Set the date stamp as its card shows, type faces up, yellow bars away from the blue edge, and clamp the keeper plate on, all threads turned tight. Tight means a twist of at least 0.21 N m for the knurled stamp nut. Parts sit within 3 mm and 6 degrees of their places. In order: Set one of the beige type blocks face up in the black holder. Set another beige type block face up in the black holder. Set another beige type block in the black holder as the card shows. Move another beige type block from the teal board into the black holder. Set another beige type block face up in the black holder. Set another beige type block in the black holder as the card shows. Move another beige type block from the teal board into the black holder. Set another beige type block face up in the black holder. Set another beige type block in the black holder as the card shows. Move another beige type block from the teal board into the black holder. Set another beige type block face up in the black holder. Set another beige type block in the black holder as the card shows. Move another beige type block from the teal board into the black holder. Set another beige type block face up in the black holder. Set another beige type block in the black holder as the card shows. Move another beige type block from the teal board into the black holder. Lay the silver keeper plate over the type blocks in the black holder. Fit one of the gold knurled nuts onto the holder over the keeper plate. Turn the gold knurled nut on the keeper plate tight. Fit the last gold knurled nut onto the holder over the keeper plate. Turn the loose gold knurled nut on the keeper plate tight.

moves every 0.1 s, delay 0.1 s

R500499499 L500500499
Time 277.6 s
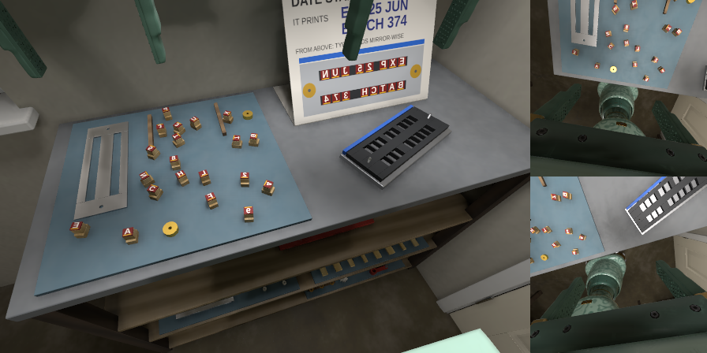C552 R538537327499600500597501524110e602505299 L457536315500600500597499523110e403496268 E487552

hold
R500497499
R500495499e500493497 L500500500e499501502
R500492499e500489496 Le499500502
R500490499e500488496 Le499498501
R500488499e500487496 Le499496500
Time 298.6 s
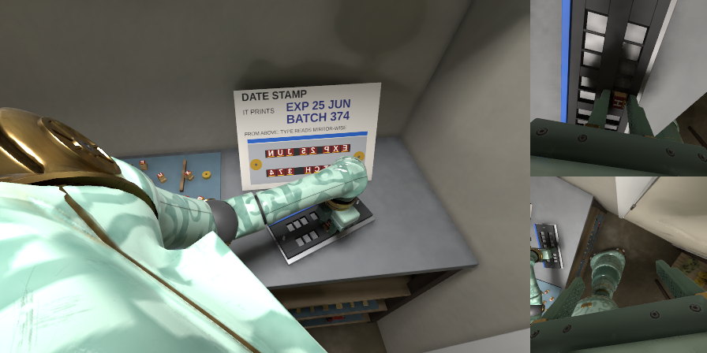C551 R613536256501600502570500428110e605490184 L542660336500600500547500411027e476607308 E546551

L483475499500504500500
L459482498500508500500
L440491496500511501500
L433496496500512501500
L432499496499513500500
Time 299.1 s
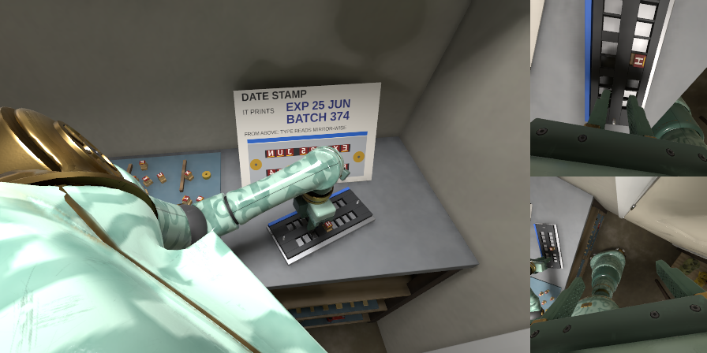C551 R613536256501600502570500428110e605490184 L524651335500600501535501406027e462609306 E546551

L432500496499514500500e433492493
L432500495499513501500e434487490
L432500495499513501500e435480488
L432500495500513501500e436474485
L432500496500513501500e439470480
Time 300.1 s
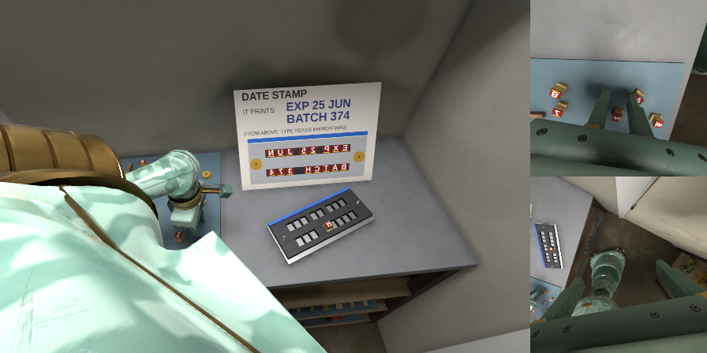C551 R613536256501600502570500428110e605490184 L455651330501600500488500401027e399587288 E546551

L466505498500506501500
L480505499500504501500
L491503499
hold
hold
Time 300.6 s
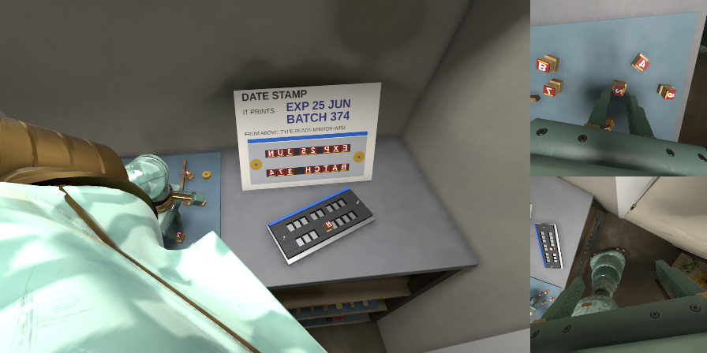C551 R613536256501600502570500428110e605490184 L442653329500600500480500402027e393581279 E546551

hold
L501508500
L502516500
L501519499
L500516499
L500511500
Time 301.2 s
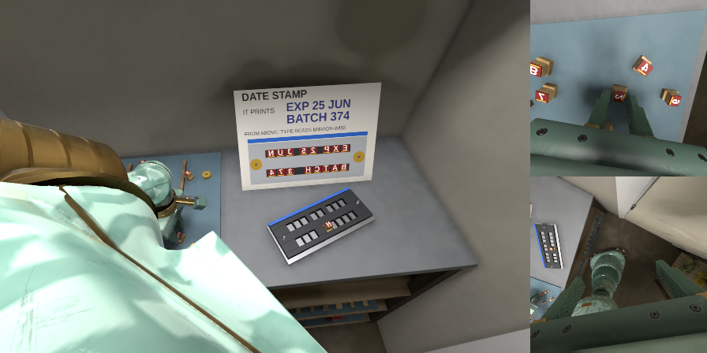C551 R613536256501600502570500428110e605490184 L443658329500600500480500402027e395583278 E546551

L500506500501500500473
hold
hold
hold
L500498499
L500486499e496495500
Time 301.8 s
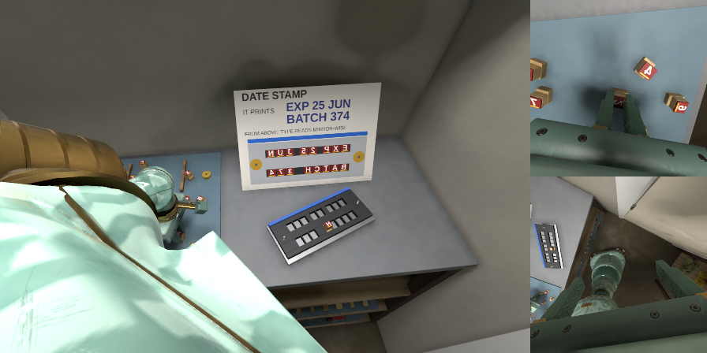C551 R613536256501600502570500428110e605490184 L443662329500600501480501402015e396585278 E546551

L504473501500499500500e494491504
L522472505499495500500
L544478509499491500500
L559487512500489500500
L564494513500488500500e535526545
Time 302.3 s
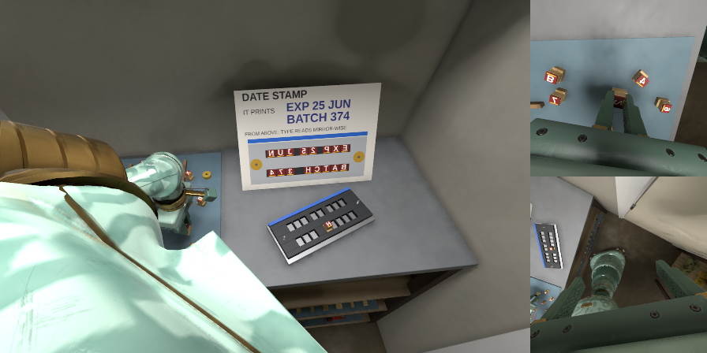C551 R613536256502600502570500428110e605490184 L449652331500600500485500401015e397585286 E546551

L566497513500487499500e545530540
L566499512500486499500e552529535
L566499512500486499500e557527529
L567499512501486499500e562525523
L567499512501487499500e565521518
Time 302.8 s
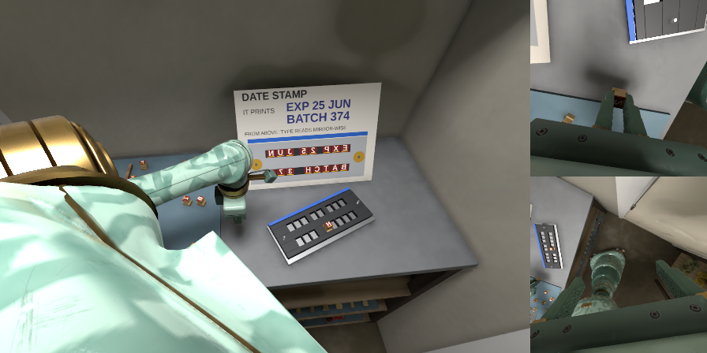C551 R613536256502600502570500428110e605490184 L486650338499600500511500401015e421599306 E546551

L568500512500487499500e567516514
L567500512500487499500e568510511
L566500512501487499500e566504508
L561501511501487499500e561499505
L554502509500489499500
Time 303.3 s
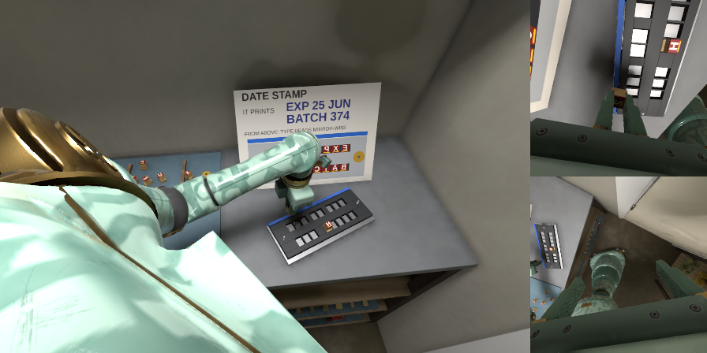C551 R613536256502600502570500428110e605490184 L520650344499600500534500406015e456605314 E546551

L539505506500492499500
L526506504501495499500
L513505502501497499500
hold
hold
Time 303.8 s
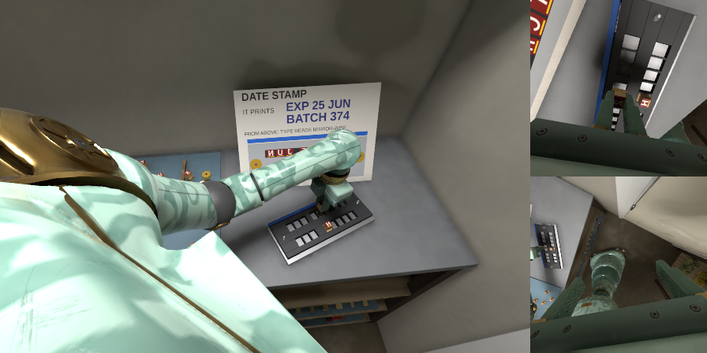C551 R613536256501600502570500428110e605490184 L539651348499600500546501411015e475603316 E546551

hold
hold
hold
L500507499
L500513499
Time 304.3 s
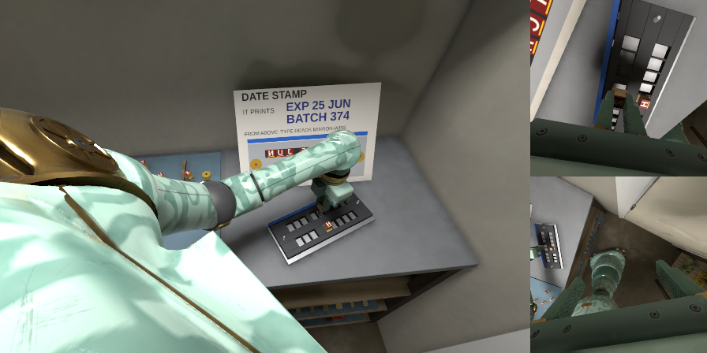C551 R613536256501600502570500428110e605490184 L539652348500600500546500411015e475603315 E546551

L500514499
L499511499
L499510499
L499509500
L500505500
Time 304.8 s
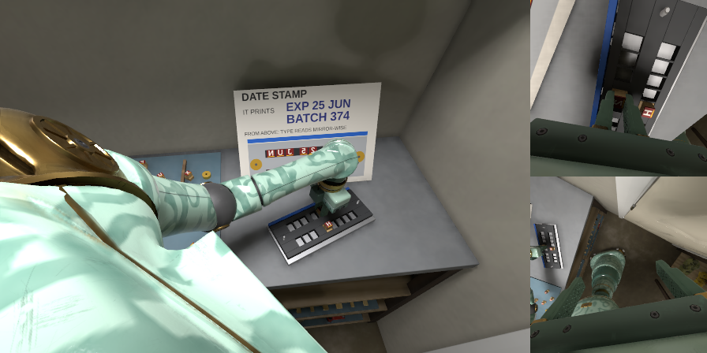C551 R613536256501600502570500428110e605490184 L539659348500600500546500411015e475603315 E546551

hold
hold
L500500500500500500512
hold
L500500500
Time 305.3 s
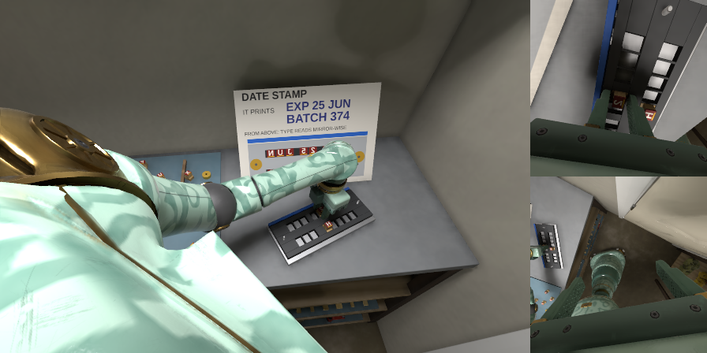C551 R613536256501600502570500428110e605490184 L539660348500600500546500411027e475603315 E546551

hold
L498493500
L496480500500501500500
L481475501500504500500
L457482503500509500500
L438491505500512500500
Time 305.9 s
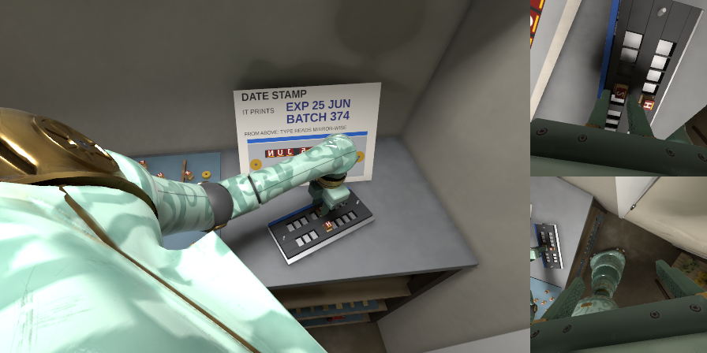C551 R613536256501600502570500428110e605490184 L536653348500600501544501410027e471604315 E546551

L431496506499514500500
L430499506499514501500e436494499
L430500505499514501500e437489495
L430500505499514501500e437484493
L430500505499514500500e439479491
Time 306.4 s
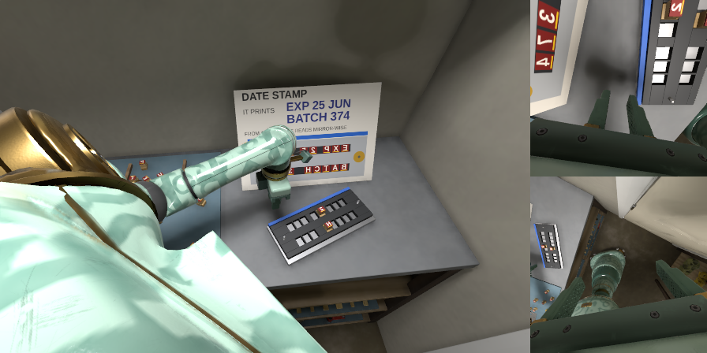C551 R613536256501600502570501428110e605490184 L502651351500600501522501402027e439602315 E546551

L430500506500514500500e443476487
L431500506500514501500e449475483
L431500505500514501500e454475480
L431500505500514501500e460477477
L431499506500514501500e467480474
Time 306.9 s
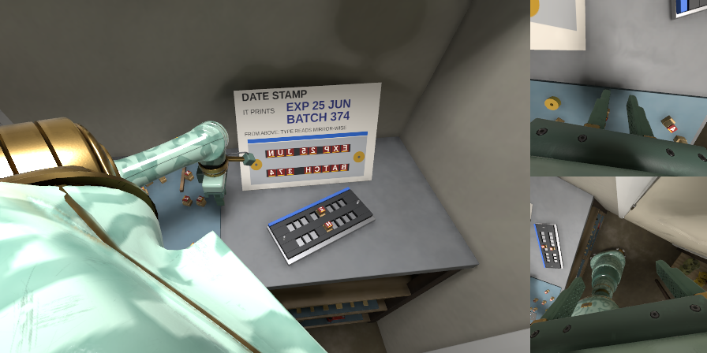C551 R613536256501600502570501428110e605490184 L466651353500600500496500400027e410590307 E546551

L431500505499514500500e474484473
L431501505499514500500e479487473
L431500505500514501500e484490476
L431500505500514501500e487492479
L430501504500514501500e491494484
